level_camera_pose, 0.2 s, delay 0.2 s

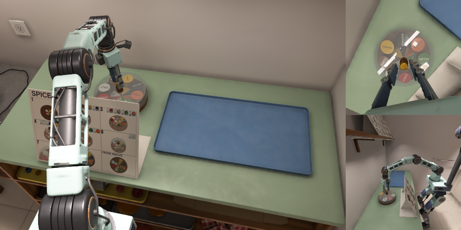R -289 919 914, 1 100 1, 60 0 -80, 40. Base. Camera 1043, -4 79 61, 100 6 0
R428730478501600501560500420040 B500500500

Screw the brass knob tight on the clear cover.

R428730478501600501598499480040
